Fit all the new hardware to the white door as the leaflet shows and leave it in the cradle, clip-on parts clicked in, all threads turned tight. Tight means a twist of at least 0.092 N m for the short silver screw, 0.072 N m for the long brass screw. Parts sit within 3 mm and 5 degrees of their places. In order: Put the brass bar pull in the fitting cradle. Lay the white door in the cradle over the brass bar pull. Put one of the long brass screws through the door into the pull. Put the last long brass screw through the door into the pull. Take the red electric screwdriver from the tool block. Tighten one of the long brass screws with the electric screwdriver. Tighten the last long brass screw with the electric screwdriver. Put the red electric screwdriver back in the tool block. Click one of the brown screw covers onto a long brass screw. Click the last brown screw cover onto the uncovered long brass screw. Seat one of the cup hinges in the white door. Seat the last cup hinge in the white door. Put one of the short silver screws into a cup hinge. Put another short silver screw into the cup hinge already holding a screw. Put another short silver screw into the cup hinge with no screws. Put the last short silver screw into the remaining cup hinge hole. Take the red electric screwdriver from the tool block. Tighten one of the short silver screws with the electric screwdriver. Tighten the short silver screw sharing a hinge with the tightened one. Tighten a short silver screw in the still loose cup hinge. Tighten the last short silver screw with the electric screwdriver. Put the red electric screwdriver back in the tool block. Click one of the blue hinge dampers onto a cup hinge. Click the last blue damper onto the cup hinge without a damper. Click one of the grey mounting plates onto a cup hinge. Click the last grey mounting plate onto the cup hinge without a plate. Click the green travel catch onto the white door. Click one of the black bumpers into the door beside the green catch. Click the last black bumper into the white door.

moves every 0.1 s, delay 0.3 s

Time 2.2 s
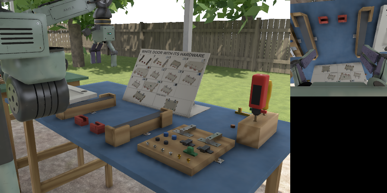C515 R467535495500600500433500574120e393506455

B538477510
B533480509
B526484507
B519489505
B511494503
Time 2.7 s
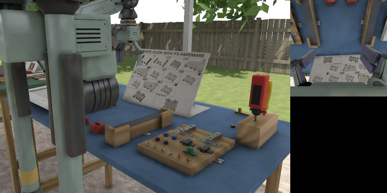C515 R488536504500600500430500571120e416506460

hold
hold
hold
hold
hold
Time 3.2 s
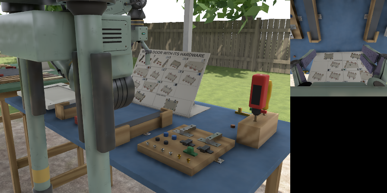C515 R492535506500600500429500571120e420506461

hold
R512500495500504500460
R525500489500509500460
R538500483500514500460e520496514
R545500480500516500460e526494517
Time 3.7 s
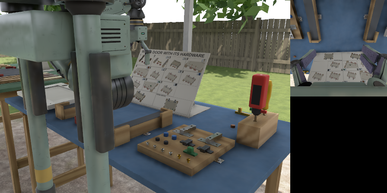C515 R494535505500600500431500572120e421506462

R549500478500518500460e531495519
R550500478500518500460e534496519
R550500478500518500460e537495518
R549500478500517499460e538496517
R550500478499518499462e541497516
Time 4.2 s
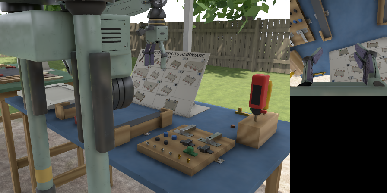C515 R519536494499600501456499590082e436504472

R549501479499518499500e543497513
R549502481500518499500
R549505485500518499500
R548512495500517500500
R549520504500517500500e545510508
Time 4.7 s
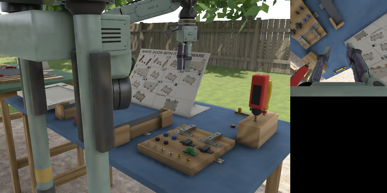C515 R546536483500600500489500599036e460502480

R547525511500516499500e542513506
R545526516500515499500e539516504
R544527517501515499500e539517502
R544527517501516499500e540517500
R543527517501515499500e540516497
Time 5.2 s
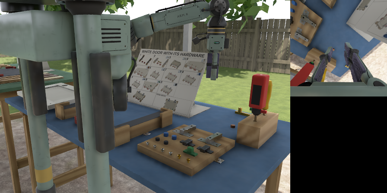C515 R572546485499600499520501598034e485508484

R544528518501515499500e541517494
R544528518501516499500e543518491
R544527517501516499500e544518487
R543527517501515499500e546515482
R541526517501514499500
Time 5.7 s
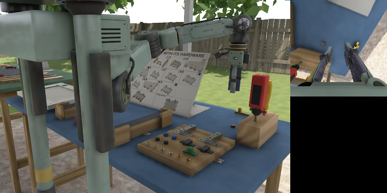C515 R596561494499600499548501588034e509517481

R533520514501511499500
R523514510501508499500
R513507507
R504503504501501499500
R499501503501500499500
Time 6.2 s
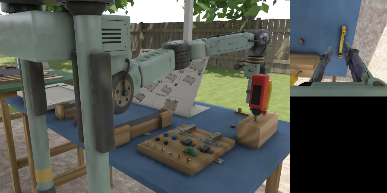C515 R616573501499600499567502574034e533524469

hold
hold
hold
hold
R500500500
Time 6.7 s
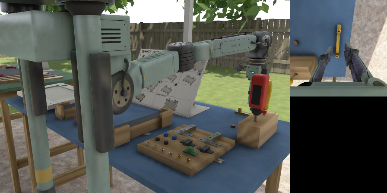C515 R616573502500600500568500573034e533525469

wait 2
R499509499500501500500
R498519499500503500500
R498524500500503500500
R498524500500503500500
R499521499500503500500
R499518500500503500500
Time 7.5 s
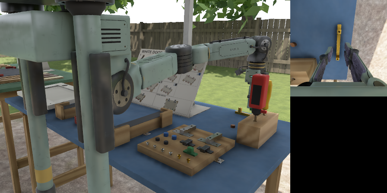C515 R616580502500600500570500571034e531529471

R500510500e498503501
Re499499500
R500499500
hold
hold
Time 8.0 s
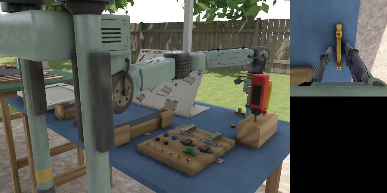C515 R616587501500600500573500568034e530532472

hold
hold
hold
hold
R500500500500500500466
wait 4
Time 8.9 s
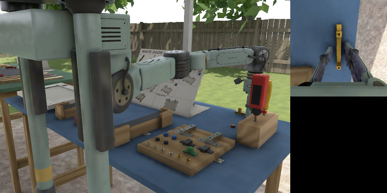C515 R616587501500600500573500568032e530532472

hold
hold
hold
R500498500
R500493500
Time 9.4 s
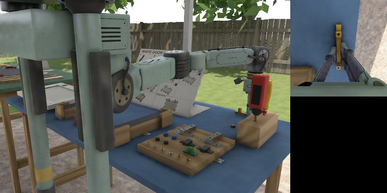C515 R616587501500600500573500568012e530532472

R499484499
R498475497
R491469490500499500500e488482506
R481467478e473479514
R473468470500499500500e464481518
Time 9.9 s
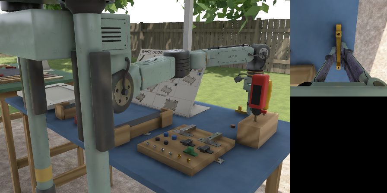C515 R615583501500600500573500568012e530529472

R469471466499498500500e465485517
R472477468499498501500e470488512
R478483475e481489506
R486489484499499501500
R494495493
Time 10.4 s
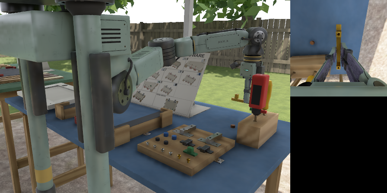C515 R603566488501600501571498570012e513520480

hold
hold
hold
B498501500
B495504500
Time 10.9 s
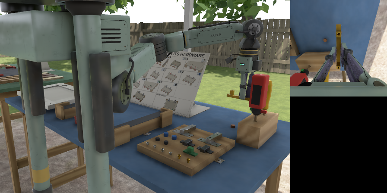C515 R598563482500600500570500571012e510518481

B491508500
B485513500
B480517500
B475521500
B472524500
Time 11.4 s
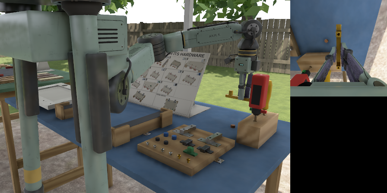C515 R595563481500600500571500571012e505518481

B468527500
B464530500
B460534500
B457536500
B454539500
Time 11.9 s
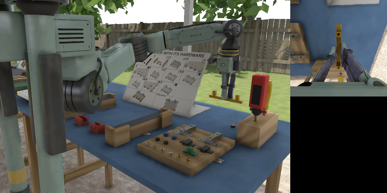C515 R575563480500600500570500571012e483518479

B452540500
B451542500
B450543500
B449543500
B448543500
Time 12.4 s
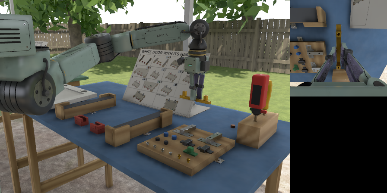C515 R543563477500600500570500571012e450518476

B449543500
B449543501
B451542501
B452541500
B455538500
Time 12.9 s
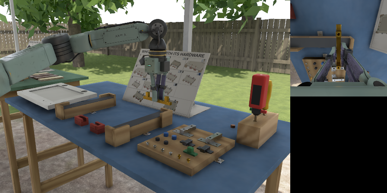C515 R506563474500600500571500571012e413518473

B458535500
B461533500
B464531500
B468527500
B472524500
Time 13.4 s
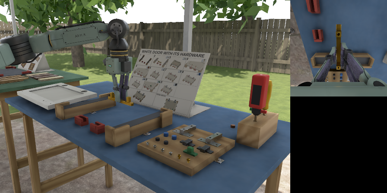C515 R473563471500600500570500571012e382518470

B477520500
B481516500
B486512500
B491508500
B496503500
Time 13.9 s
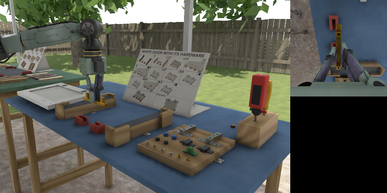C515 R453563470500600500570500571012e363518469

hold
hold
hold
hold
R500508500
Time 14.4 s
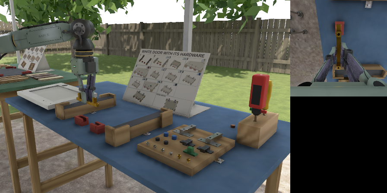C515 R449563469500600500570500571012e360518468

R500518501
R500525502
R500528502
R500524501e497511503
R500517501e497507502
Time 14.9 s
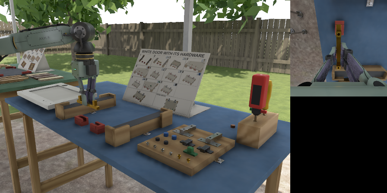C515 R449568469500600500570500571012e359522469

R500509501e498504501
Re500501500
hold
hold
hold
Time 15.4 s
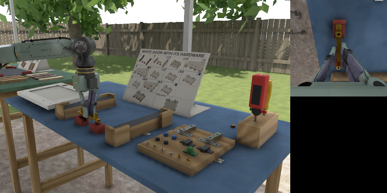C515 R449578470500600500570500571012e359526470

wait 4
R500500500
R500501499
R500503499
R499503500
R499503500
R500504500
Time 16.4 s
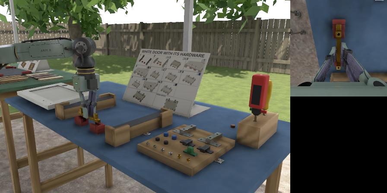C515 R449578470500600500570500571012e359526470

R500505500
R500505500
R500505500
R500506500
R500506499
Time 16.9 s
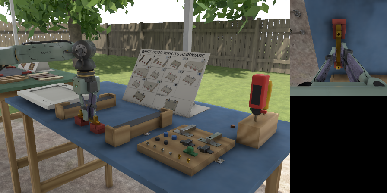C515 R449581470500600501570500571012e358527470

R500505499
R500504500
hold
hold
R500500500
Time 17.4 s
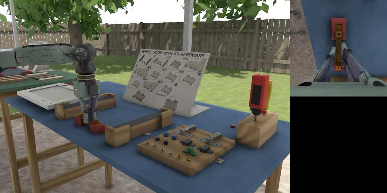C515 R449583470500600500570500571012e358529471

hold
hold
hold
R500500500500500500516
hold
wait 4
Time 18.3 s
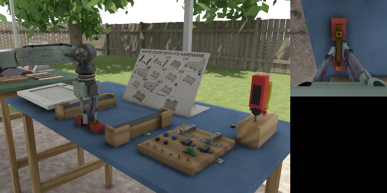C515 R449584470500600500570500571025e358529471

R500494500
R500481500
R496472501501500498531
R486473505503500496500
R474481511506500494500e462487509
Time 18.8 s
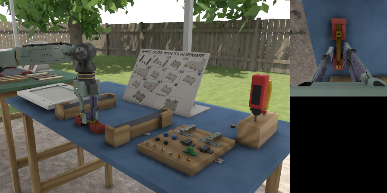C515 R449580470500600500570500571028e359527470

R462491517510500490500e442491512
R454498520512500488500e428499511
R451500521513500487500e426502505
R452500521513500487500e425507499
R451500521513500487500e424510492
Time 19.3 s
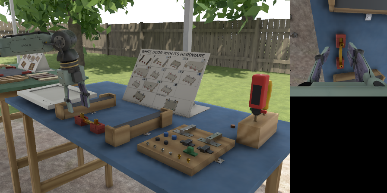C515 R430571478518597518568475569059e334523475

R451500521512500487500e425514485
R450500522512500487500
R453500523513500487500
R456503526513500487500
R458506531513500488500
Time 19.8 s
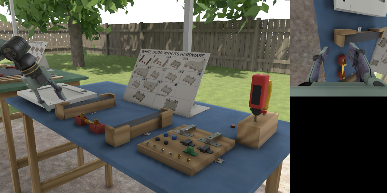C515 R405571488539584538559445560059e292529469

R460507536513499487500e449537458
R463508538513499487500
R462510539513500487500
R464510538513500487500
R463510540514500487500
